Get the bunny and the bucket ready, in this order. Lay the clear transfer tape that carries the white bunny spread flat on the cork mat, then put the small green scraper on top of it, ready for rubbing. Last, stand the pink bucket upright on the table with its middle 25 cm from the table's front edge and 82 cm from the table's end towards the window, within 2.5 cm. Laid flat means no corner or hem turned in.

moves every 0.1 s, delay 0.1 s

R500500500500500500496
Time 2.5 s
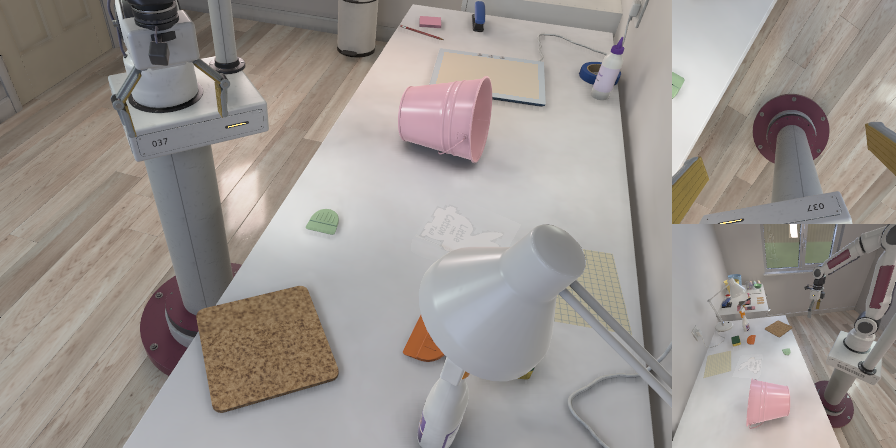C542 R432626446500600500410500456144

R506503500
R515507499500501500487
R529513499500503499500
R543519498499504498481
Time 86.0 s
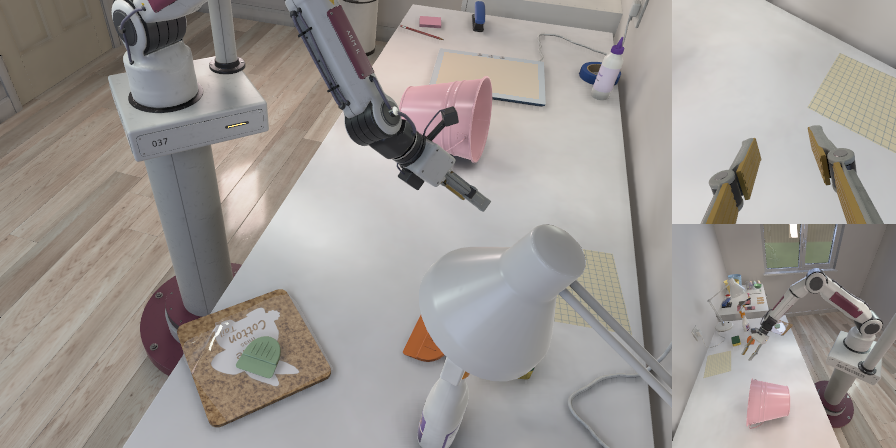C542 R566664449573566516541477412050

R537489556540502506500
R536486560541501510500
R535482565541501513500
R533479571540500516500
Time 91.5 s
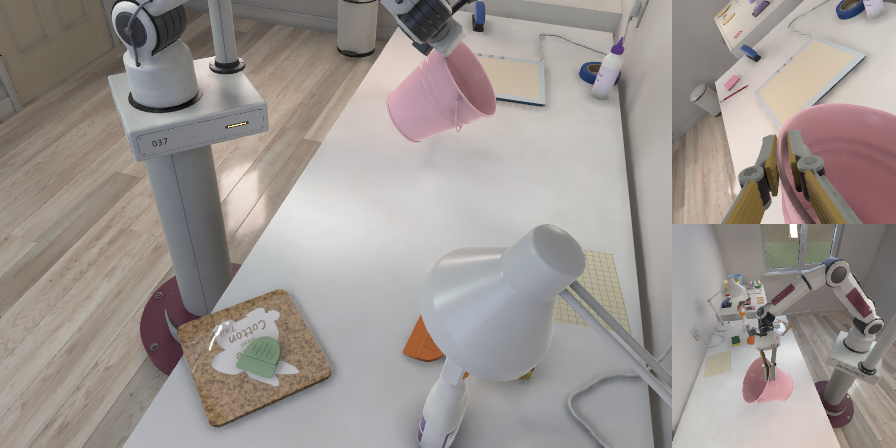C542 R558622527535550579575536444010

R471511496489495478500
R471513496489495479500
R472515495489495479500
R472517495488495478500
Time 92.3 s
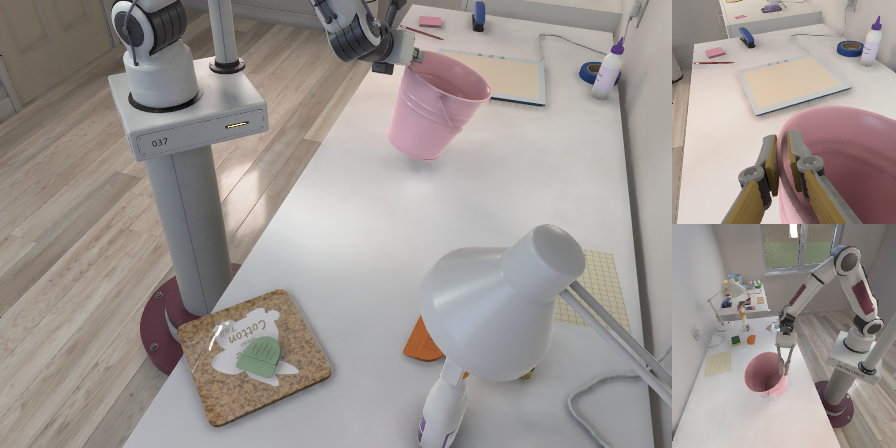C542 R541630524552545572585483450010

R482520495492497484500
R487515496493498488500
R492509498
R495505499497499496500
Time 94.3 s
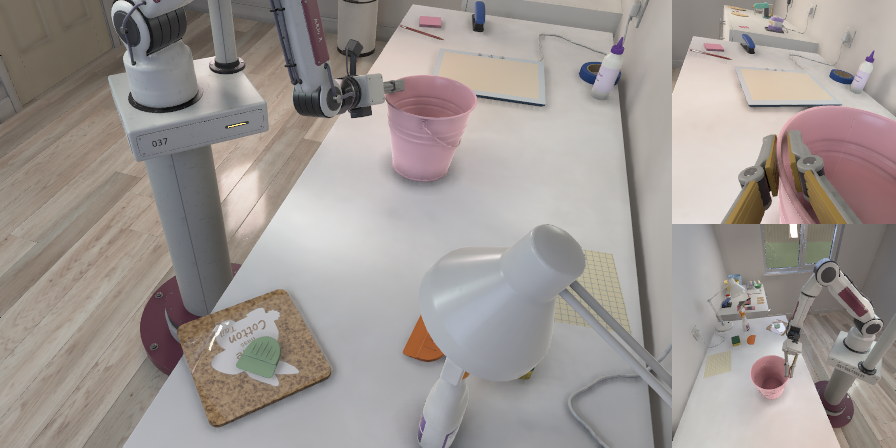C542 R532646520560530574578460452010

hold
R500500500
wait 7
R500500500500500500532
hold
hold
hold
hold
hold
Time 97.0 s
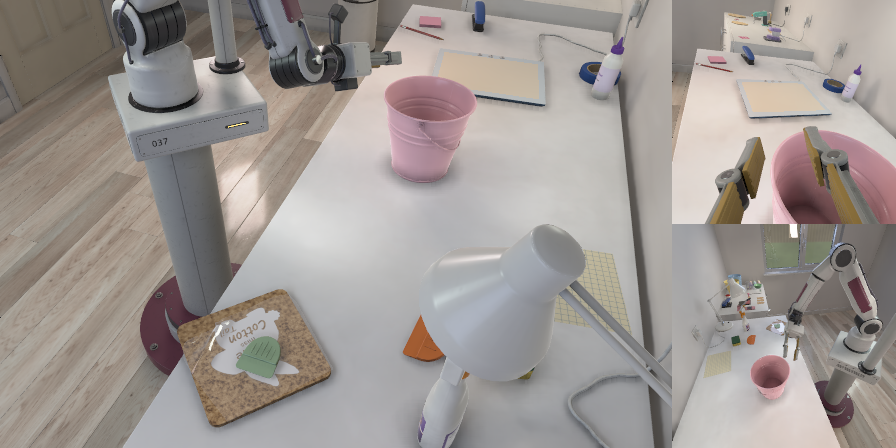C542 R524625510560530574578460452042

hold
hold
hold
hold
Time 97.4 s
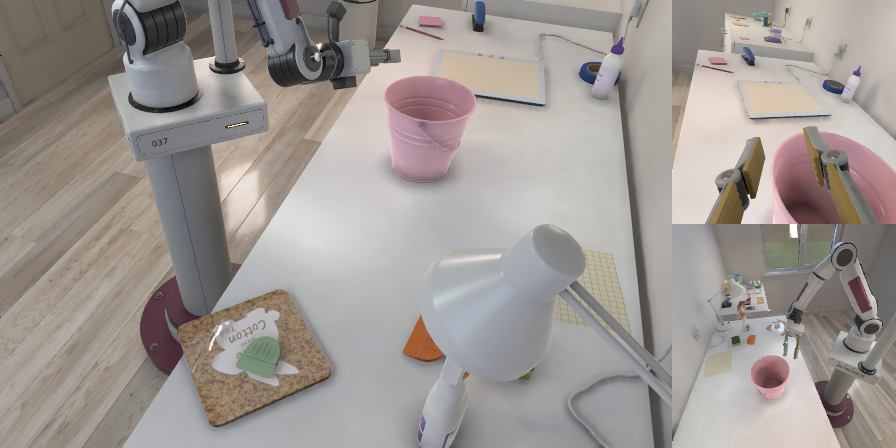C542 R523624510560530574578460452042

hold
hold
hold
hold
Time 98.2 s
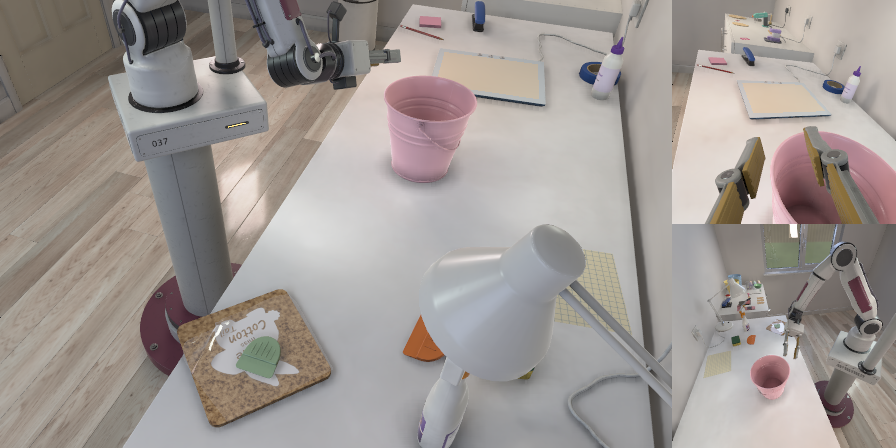C542 R523624510560530574578460452042

done
